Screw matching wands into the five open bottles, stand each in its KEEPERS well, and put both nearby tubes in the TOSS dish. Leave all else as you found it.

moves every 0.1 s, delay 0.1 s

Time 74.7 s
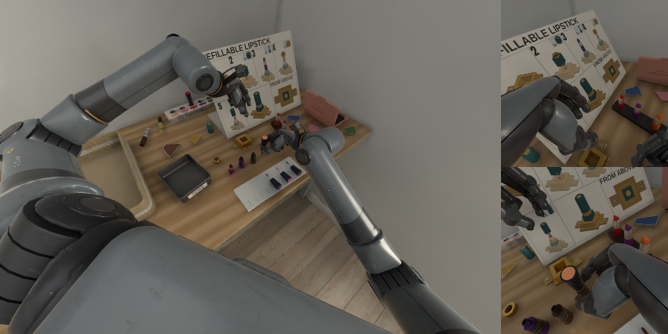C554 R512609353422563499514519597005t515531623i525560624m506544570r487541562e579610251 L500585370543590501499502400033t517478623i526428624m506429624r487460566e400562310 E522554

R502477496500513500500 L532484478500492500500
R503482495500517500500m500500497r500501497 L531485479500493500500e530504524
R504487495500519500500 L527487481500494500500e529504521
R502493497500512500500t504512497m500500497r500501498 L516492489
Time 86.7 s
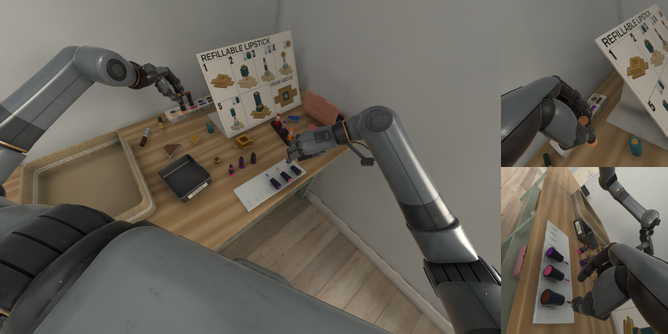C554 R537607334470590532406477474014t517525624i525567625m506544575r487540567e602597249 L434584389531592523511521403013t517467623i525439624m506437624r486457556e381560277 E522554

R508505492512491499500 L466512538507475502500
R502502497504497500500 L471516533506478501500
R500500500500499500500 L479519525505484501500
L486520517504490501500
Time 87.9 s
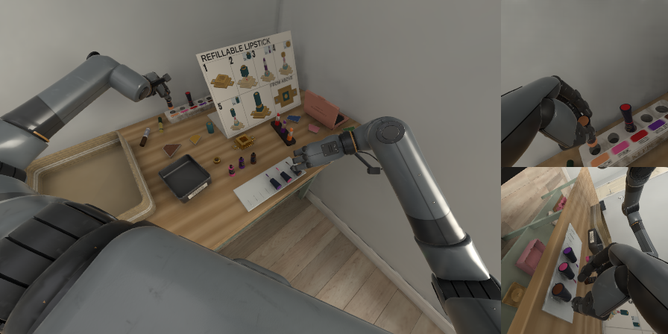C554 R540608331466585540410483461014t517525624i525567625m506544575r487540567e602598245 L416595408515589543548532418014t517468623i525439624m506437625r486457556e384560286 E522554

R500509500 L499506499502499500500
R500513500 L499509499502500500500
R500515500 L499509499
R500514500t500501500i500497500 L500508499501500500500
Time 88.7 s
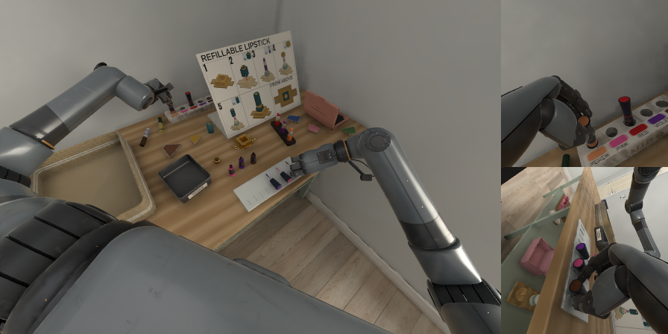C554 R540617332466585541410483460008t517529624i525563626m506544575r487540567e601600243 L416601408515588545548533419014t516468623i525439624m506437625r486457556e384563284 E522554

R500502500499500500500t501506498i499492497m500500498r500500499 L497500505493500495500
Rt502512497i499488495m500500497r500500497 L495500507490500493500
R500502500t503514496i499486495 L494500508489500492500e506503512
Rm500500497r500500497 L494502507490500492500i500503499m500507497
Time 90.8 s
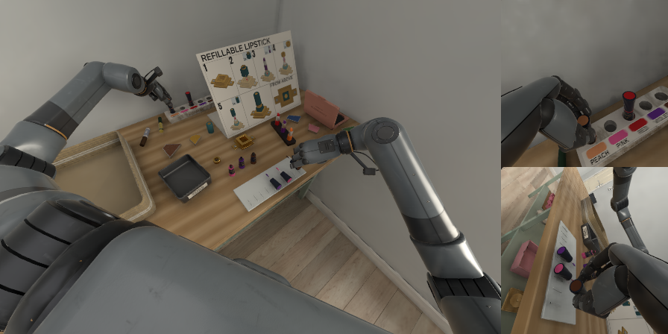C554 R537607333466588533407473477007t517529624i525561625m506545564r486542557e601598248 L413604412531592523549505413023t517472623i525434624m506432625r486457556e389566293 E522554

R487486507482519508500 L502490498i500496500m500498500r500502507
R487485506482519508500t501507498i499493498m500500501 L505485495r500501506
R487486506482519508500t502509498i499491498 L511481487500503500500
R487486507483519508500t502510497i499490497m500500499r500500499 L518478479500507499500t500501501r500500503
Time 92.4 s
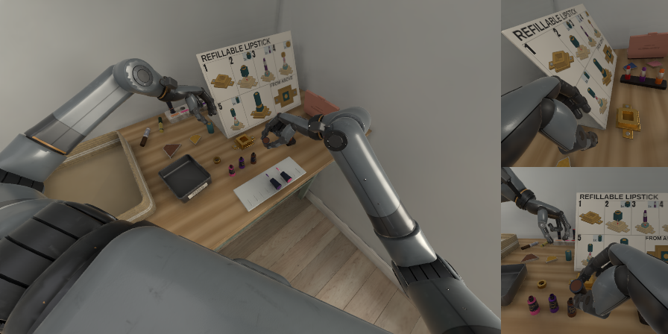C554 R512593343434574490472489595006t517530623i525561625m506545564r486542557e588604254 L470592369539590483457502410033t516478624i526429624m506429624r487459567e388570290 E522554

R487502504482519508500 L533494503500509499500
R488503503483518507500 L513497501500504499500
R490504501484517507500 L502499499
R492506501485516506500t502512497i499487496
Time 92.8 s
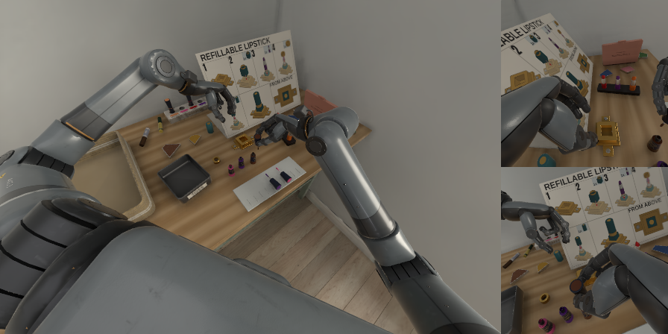C554 R506593345423563491500513599006t517530623i525561625m506545564r486542557e581607255 L480590369538590478447501415033t516478624i526429624m506429624r487459567e392570296 E522554

R496505501490510504500t502511497i499488496
Rt502507499i499492498m500500499
Rt502505499i499494498m500500499
Rm500500501r500500501
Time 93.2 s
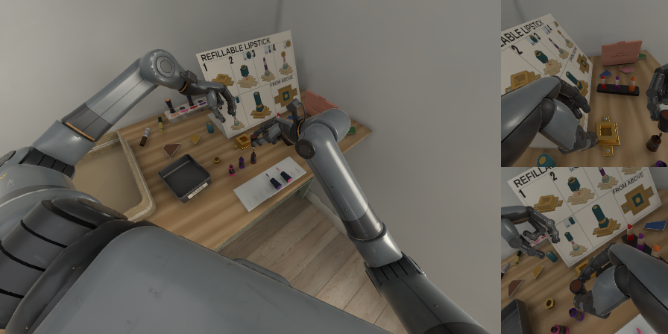C554 R505595345419558493510525596007t517529623i525561625m506545563r486542557e578608255 L481590369538590478447501415033t516478624i526429624m506429624r487459567e392570296 E522554

hold
R500502499501501499500
R500503499503501499500
R500502499
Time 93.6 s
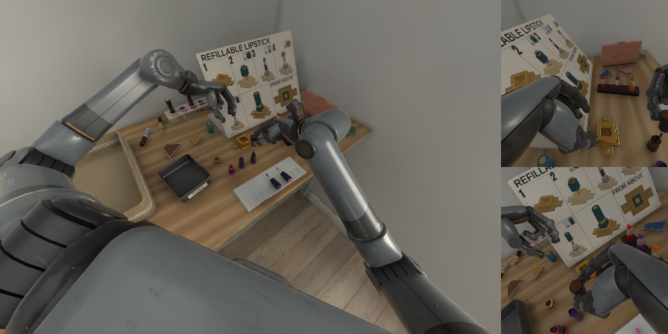C554 R505595345420559495512524596007t517529623i525561625m506545564r486542557e578609254 L481590369538590478447502415033t516478624i526429624m506429624r487459567e392570296 E522554

hold
hold
R500501500503499500500
R500501499504499500500
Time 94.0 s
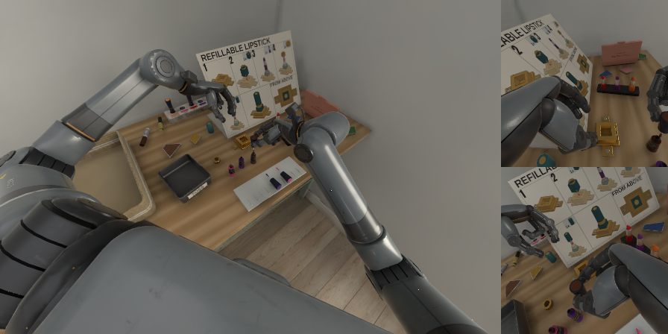C554 R505596345420559496511522597007t517529623i525561625m506545565r486542558e579609253 L481590369538590478447502415033t516478624i526429624m506429624r487459567e392570296 E522554

R500500499503500500500
hold
hold
hold
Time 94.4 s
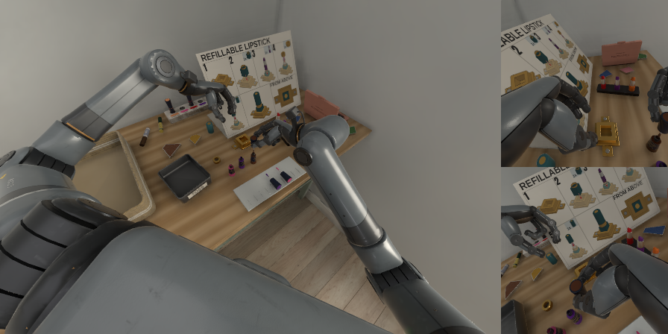C554 R505596345420560498511518598007t517529623i525561625m506545565r486542558e579610252 L481590369538590478447502415033t516478624i526429624m506429624r487459567e392570296 E522554

hold
R500500501
R500501501
R500502500
R500503499
R500503500
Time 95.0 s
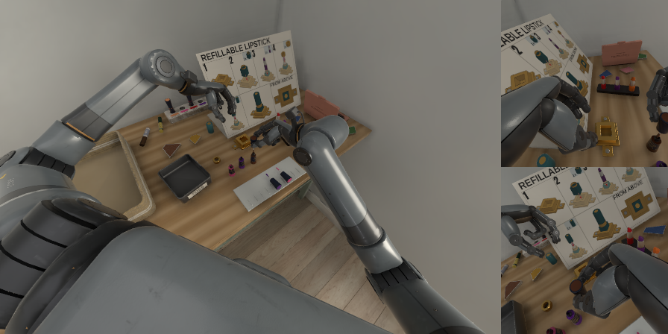C554 R505596345420559498511518598007t517529623i525561625m506545565r486542558e579610252 L481590369538590478447502415033t516478624i526429624m506429624r487459567e392570296 E522554

R500504500
R500505500
R500505499
R500505499
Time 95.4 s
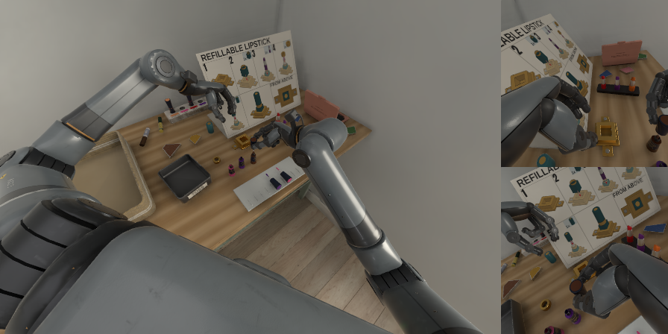C554 R505598345420559498511518598007t517529623i525561625m506545565r486542558e579611251 L481590369538590478447502415033t516478624i526429624m506429624r487459567e392570296 E522554

R500505500
R500506500
R500506500
R500505500
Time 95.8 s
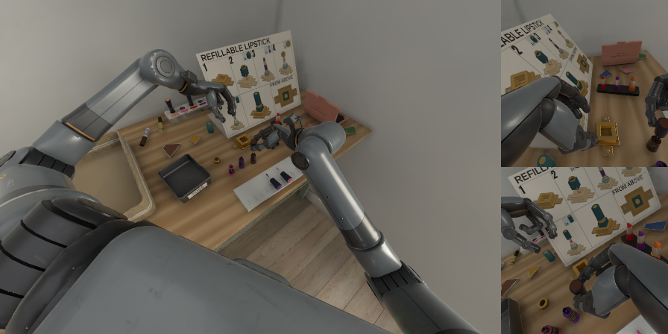C554 R504601345420560498511518598007t517529623i525561625m506545565r486542558e578611250 L481590369538590478447502415033t516478624i526429624m506429624r487459567e392570296 E522554

R500505500
R501505499
R501505499
R500505500
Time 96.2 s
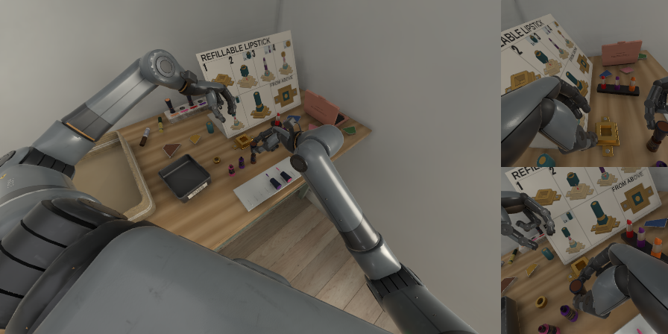C554 R505603345420559498511518598007t517529623i525561625m506545565r486542558e579612249 L481590369538590478447502415033t516478624i526429624m506429624r487459567e392570296 E522554

R500504500
R500503500
R500502500
R500502500
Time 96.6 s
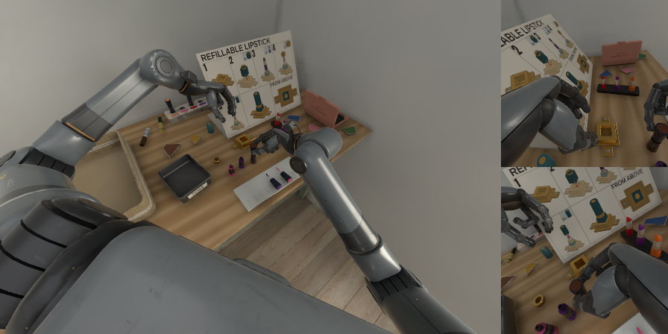C554 R505605345420559498511518598007t517529623i525561625m506545565r486542558e578612248 L481590369538590478447502415033t516478624i526429624m506429624r487459567e392570296 E522554

hold
hold
hold
R500502500t501503499i500497499
R500503500t499500500i500499500
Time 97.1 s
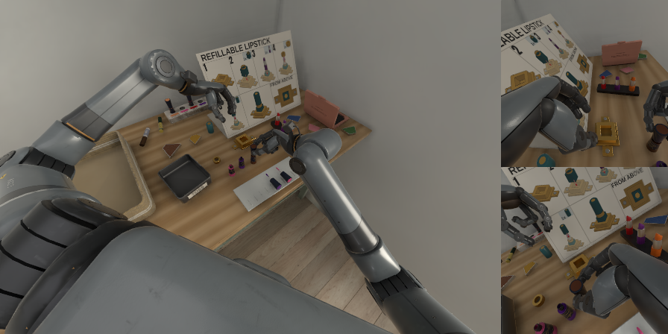C554 R505605345420559498511518598007t517529623i525561625m506545565r486542558e578612248 L481590369538590478447502415033t516478624i526429624m506429624r487459567e392570296 E522554

Rt500499500i500501500
R500502499t500498500i500502500
Ri500502500
R500501500t500497500i500503500
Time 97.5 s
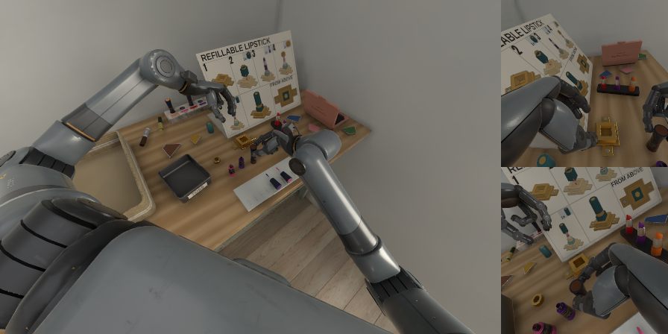C554 R504606345420559498511518598010t517527623i525563625m506545565r486542558e578613248 L481590369538590478447502415033t516478624i526429624m506429624r487459567e392570296 E522554

R500502500500500499500t500495500i500507500m500499504r500499503
R500504500t500497500m500500506r500498506
R500508500500500499500i500504500m500500506r500498507
R500511499499500499500m500500506r500499505
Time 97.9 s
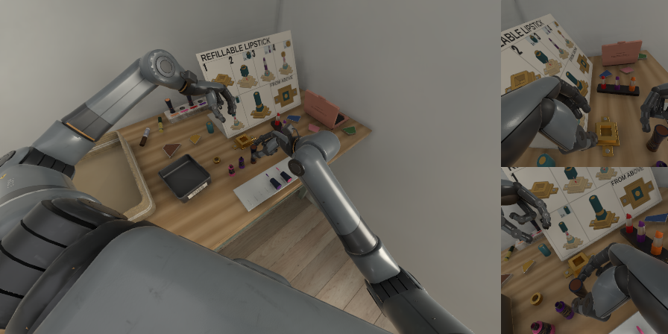C554 R504608345420560498511518598017t517523623i526569625m506544569r487541562e578613247 L481590369538590478447502415033t516478624i526429624m506429624r487459567e392570296 E522554

R499513499499500498500r500500503
R499514500500500498500t500503500i499496499m500499504r500500502
R499513500t500505500i499494499m500500502
R500511499500500499500r500500501
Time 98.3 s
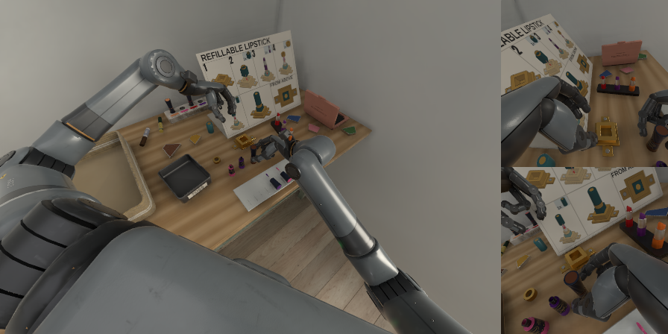C554 R504614345422562497511519598015t517525623i525568625m506544575r487540566e578614246 L481590369538590478447502415033t516478624i526429624m506429624r487459567e392570296 E522554

R500507499t500504500i499496500
R500504500t500503500i500497500
R500503500t500503500i500497500 L504498499500498500500
R500501500t500499500i500496500 L509497498500495500500
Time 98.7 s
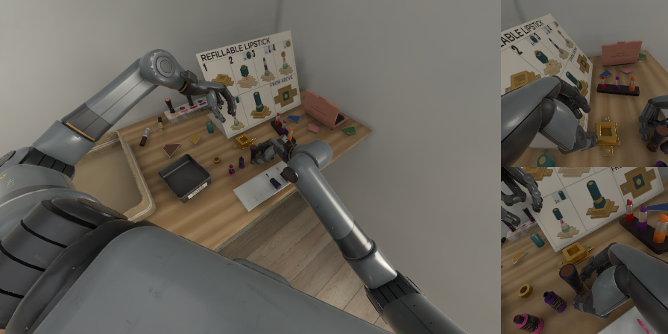C554 R504617345422563497512519598008t517529624i525563625m506544575r487540567e578614245 L481590369538590478447501415033t516478624i526429624m506429624r487459567e392570296 E522554

R500499500t501503499i500498499 L515494495500492500500
R500497500t501508498i500494498m500500497r500500498 L521492493500488500500
R500491500t501514496i499490496r500500497 L528489491501485500500
R501484500t501512497m500500497 L533487489500483500500
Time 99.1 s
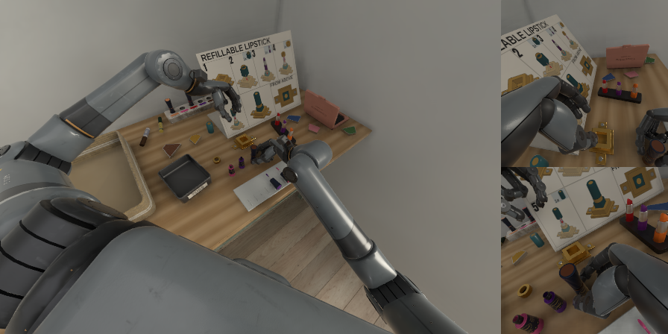C554 R504616345422563497512519598006t517530623i525562624m506544574r487540566e578614246 L488587367541590484461501408033t516478624i526429624m506429624r487459567e392565299 E522554

R503477501500502499500t502511497i499489496m500500497r500500497 L535487489500482500500e513489521
R506473503500505499500t503511497i499488496m500500497r500500497 L535487489500481500500e520495526
R511474506500509500500m500500497 L534487490500481500500e526499530
R515477509500514500500t503512497m500500497r500500497 L533487490500481499500e533501532
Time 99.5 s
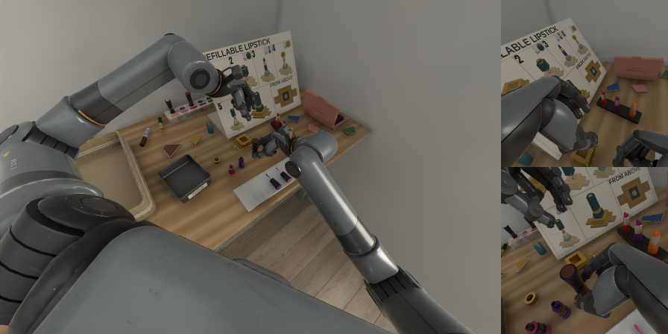C554 R506606346423563501517519597005t515531623i525561624m506544570r487540562e578612249 L503582363543590496487502401033t516478624i526429624m506429624r487459567e400562310 E522554

R519482511500517500500i499488496m500500497 L532487490501482499500e536502531
R520487511500518500500m500500497r500501497 L528489491501484500500
R513494507500512500500m500500497 L517494494500491500500
L506498498
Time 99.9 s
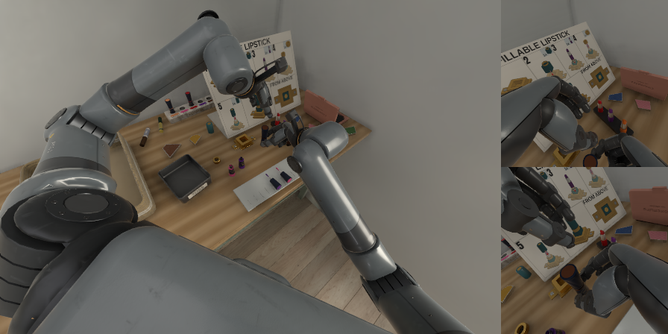C554 R514599351425563520540519590005t515531623i525561624m506544566r487541559e575613249 L516577360543590508512503401033t516478624i526429624m506429624r487459567e414562321 E522554

Rt504512497m500501498r500501498 L500500500500500500500
hold
R500499500
hold
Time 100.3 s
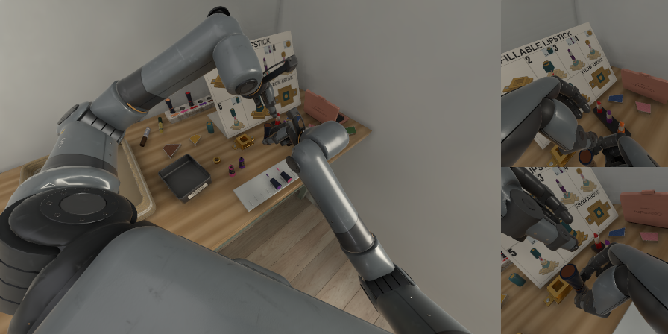C554 R514599351426563521541519589005t516531623i525561624m506545564r487542557e576613249 L517577359543590508513503401033t516478624i526429624m506429624r487459567e414563321 E522554

L498501496500497500500t500498500i500499501
R499500500499500501500 L495503490500492500500t501493499i500501500m500502499r500500499
R499501501498500501500 L494506484500488500500t500498500i500501500m500502500r500501500
R499501501497501501500e503497505 L494508479499485501500i500502500
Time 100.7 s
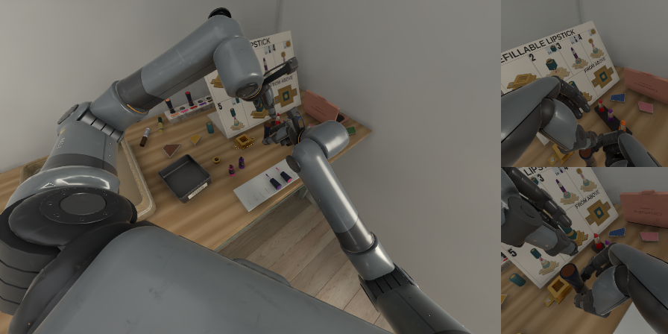C554 R514599351425563520541520589005t516531623i525561624m506545564r487542556e575612250 L515578357542590512521503402029t517474624i526429625m506429624r487459566e415562321 E522554

R499500501e505496505 L495509482499487501500r500500501
R500500501499500501500 L498510492
R499500500 L499512498t500495500i500505500m500505500
L499513500500500500500
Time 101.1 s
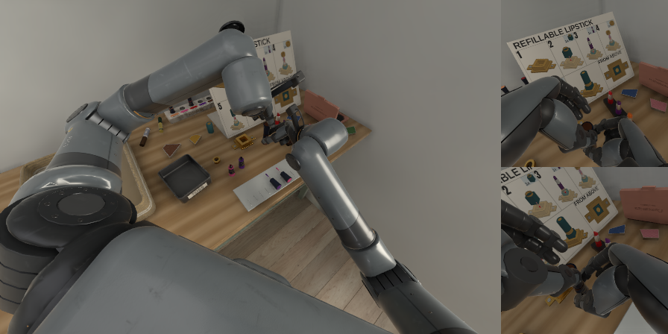C554 R514599352424562519541523588005t516531623i525561624m506545564r487542556e576611251 L513582351540590517534503406028t517475624i526430625m506431624r487460567e416564322 E522554

L500512500t500495500i499505500m500505500
L501509500t500495500i500505500m500505500
L500507500t500498500i500503500m500502500
Lt501493498i500503499m500502499r500500499
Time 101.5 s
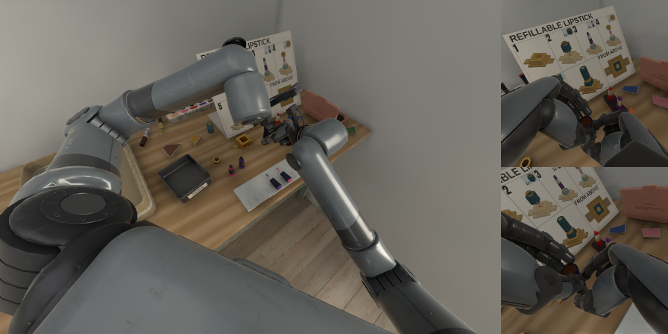C554 R514599352424562519541523588005t516531623i525561624m506545564r487542556e576612251 L513586351540590517534503406018t517470624i525436625m506436625r487460567e416565321 E522554

Lt501486495i500505498m500505497r500500497
Lt502482493i499507497m500507496
R501500501500496500500 L501500500500504500500i499508497m500508496r500500497
R501500502500489500500 L500500500500511500500t502483494i499509497m500510496r500500497
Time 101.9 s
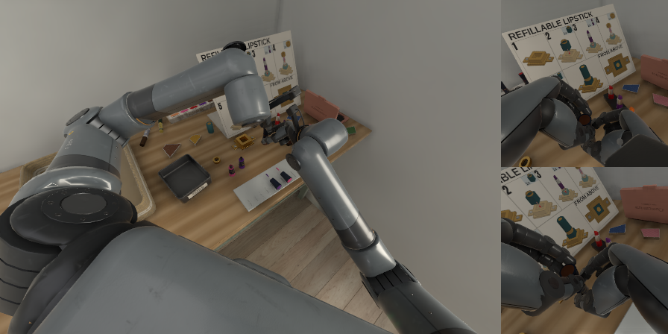C554 R513599352424562519540523589005t516531623i525561624m506545564r487542556e577611251 L513587351540590517534503406014t517467623i525437624m506436624r487460564e415565321 E522554

R500501503500478500500 L499500501500522500500m500510497r500500497
R499501504500467499500 L499501501499533500500r500500497e466495476
R499500505500459499500 L499500502499540500500r500500497
R499500506500457500500 L500499502500543499500
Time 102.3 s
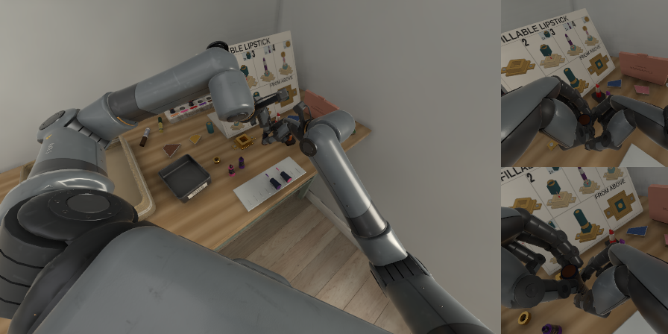C554 R513600352423563489504523597005t516531623i525561624m506545564r487542556e583603260 L513588351542591499496501400014t517467623i525437624m506437624r487459561e403563313 E522554

R499499506500458501500 L500498503500542498500r500499497
R498499505500461501500 L500498504500538498500e500516496
R497499503500469501500 L500499503500531498500t501491498i500505499m500505499r500500499
R498499501500480500500 L501500501500521499500t500499500i500500501m500500499r500501502
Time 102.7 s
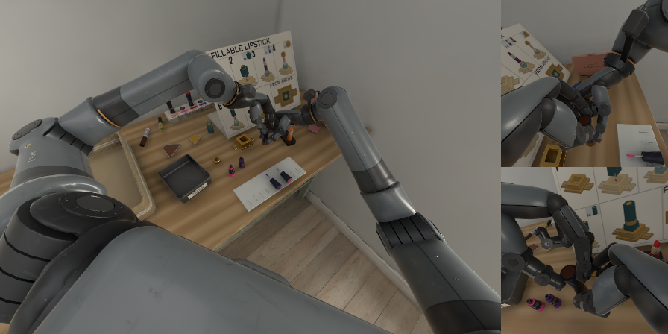C554 R513600353443563447448522582006t516531623i525560624m506545564r487542556e579587277 L513588351535590475440501420014t517467623i525437624m506437624r487459558e402567310 E522554

R499499500500489500500 L501499500500512499500t500501500i500499500m500499500r500501502
R500499499500495500500 L501499499t500501500i500498500m500498500
Lt500502499i500498499m500498500
Lt500502500i500497500m500497500
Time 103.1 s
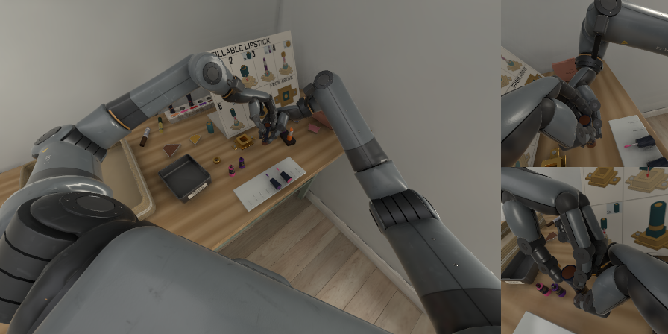C554 R513600353451562439436522574006t516531623i525560624m506545564r487542556e577583280 L513587351532590470429502430018t517470623i525435624m506435624r487460559e404569311 E522554

R500500500500506499500 L499500500500494500500t500504500i500497500m500496500
R502500499500516499500 L499500499500485501500t500502500i500499500m500498500
R503500497500527499500e523527471 L500500497500474501500t500502500m500499500e490485495
R504500495500537500500 L501500496500463501500t500502500i500499500r500500503e495487499
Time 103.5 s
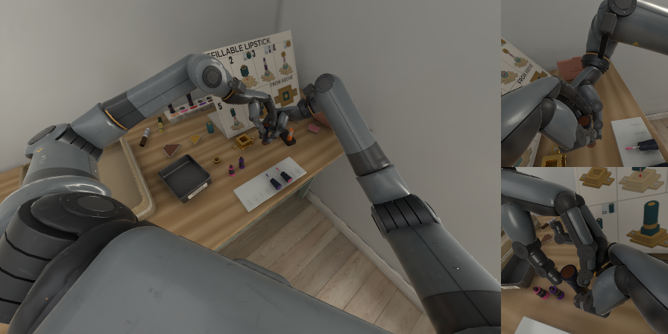C554 R513600353443563447449523583006t516531623i525560624m506545564r487542556e583590273 L513588351536590475440501420024t517473623i525432624m506432624r487460559e401565309 E522554

R503500493500543500500 L501500496500457501500t500503500m500499500r500500505e504490507
R501501493500547500500 L500500497500453500500i500498500r500500506e517497517
R500500494500546501500e491533464 L500499498501453500500t500498500i500502500m500503500r500500505
R499499495501537501500 L501498499501462500500i500504500m500504500
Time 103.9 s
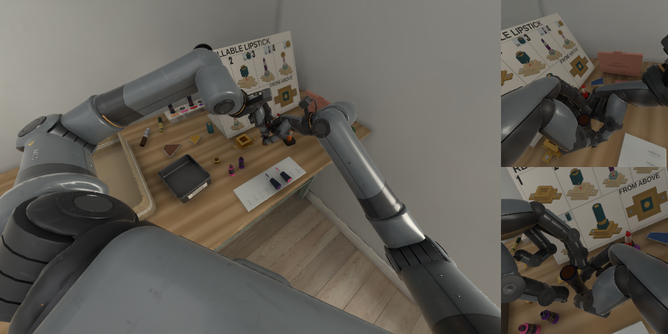C554 R514600352423563493511523597006t516531623i525560624m506545564r487542556e586605256 L513588351543590502502501400028t517475623i526431624m506431624r487460565e407564316 E522554

R499499497500526500500 L501498499501473501500m500504500
R499500499500514500500 L501500499500486501500t500497500i500504500m500504500
L500501500500496501500i500504500m500504500
Li500504500m500504500
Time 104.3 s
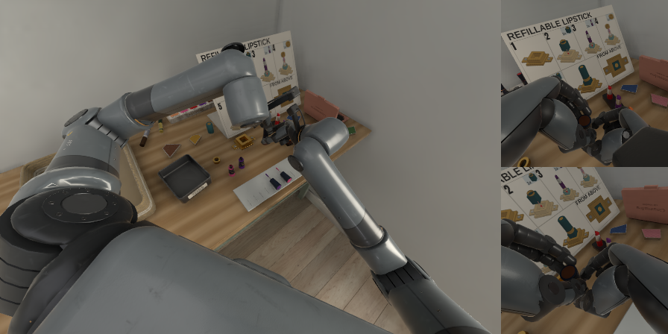C554 R514599352424562519541523588006t516531623i525560624m506545564r487542556e581609252 L513587351540590517535502406019t517471623i525436624m506436624r487460567e415566321 E522554

L500500500t500501500i500499500m500501500
R500500500500498500500 L501500499500502501500t501493498i500502499m500503498r500500498
R501500501500492500500 L500500500500509500500t501485496i500505498m500506497r500500497
R501500503500483500500 L500500501500517500500t501485496i499507498
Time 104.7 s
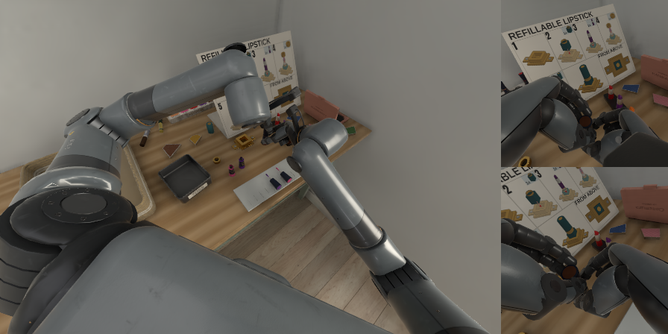C554 R513600352424562517539523589006t516531623i525560624m506545564r487542556e582608252 L513588351540590516532503405017t517471623i525437624m506437624r487460566e414565320 E522554

R500501505499471499500 L499500501499529500500t501486496m500507497r500500497e469494479
R499501505499462499500 L499501502499538500500t501485496i499508498m500508497r500500497
R499500506500457500500 L499500502500543500500r500500497
R499499506500457501500 L500499502500543499500t501484495i499509497m500510496r500500497e483501484
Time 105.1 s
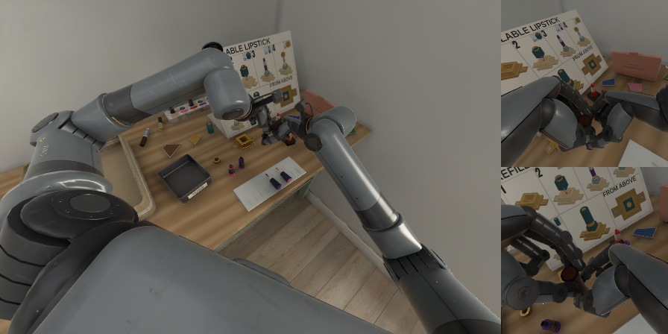C554 R513600352425563481495523597006t516531623i525560624m506545564r487542556e588597263 L513588351542591495486501401014t517469623i525438624m506437624r487460562e402562311 E522554

R498499505500460501500 L500498503500540498500r500500497
R497499503500466501500 L500499503500534498500t501489497i500506498m500507498r500500499
R498499501500475501500 L500499502500524498500t500497499i500501499m500502499r500500501
R499499500500485500500 L500499501500515499500t500501500i500499500m500499500r500500502
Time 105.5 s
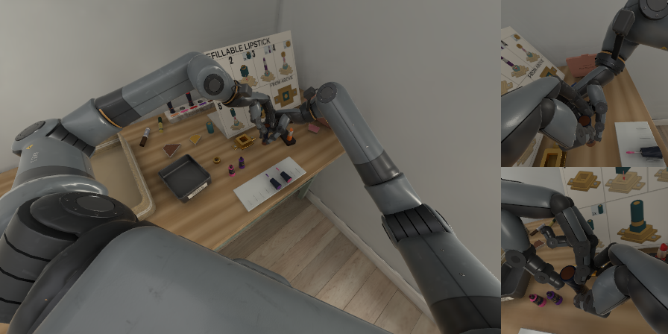C554 R513600353446562444444523580006t516531623i525560624m506545564r487542556e581584278 L513588351534590473436502423014t517469623i525438624m506438624r487460559e402566310 E522554

R500499499500493499500 L501499499500507500500t500501500i500499500m500498500
L501500499t500501500i500498500m500497500
R500500500 Lt500502500i500497500m500497500
R500500500501502500500 L500500500500498500500t500504500i500496500m500496500
